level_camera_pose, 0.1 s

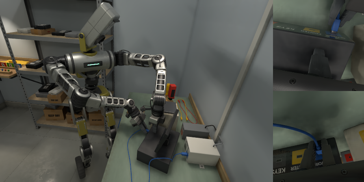R 96 669 719, 57 77 -29, 46 0 89, 14. L 143 610 661, 1 100 -1, 49 1 87, 0. Base. Camera 697, 3 47 88, 100 -5 0
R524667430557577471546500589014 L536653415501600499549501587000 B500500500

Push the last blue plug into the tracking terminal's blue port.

R525667429557577471545500589000 L535657417500600500549500587000
